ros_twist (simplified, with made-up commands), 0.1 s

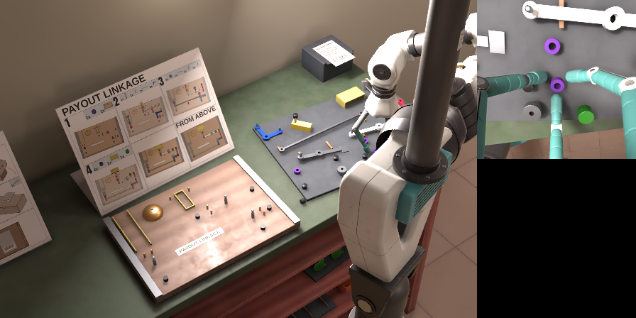R 315 -501 21, 0 0 -100, -82 -57 0, 28, tips 0 -20 200, 17 10 200, -18 10 200. Base. Camera -371 800 1395, 49 -53 -70, -76 -65 -4

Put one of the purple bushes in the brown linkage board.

twist: {linear: {x: 0.000, y: 0.000, z: 0.000}, angular: {x: -0.04, y: 0.01, z: -0.04}}
gripper: {position: 0.028}
thumb: {thumb_x: 0.000, thumb_y: 0.000, thumb_z: 0.000}
index: {index_x: 0.000, index_y: 0.000, index_z: 0.000}
middle: {middle_x: 0.000, middle_y: 0.000, middle_z: 0.000}
cmd_vel: {linear: {x: 0.000, y: 0.000}, angular: {z: 0.00}}
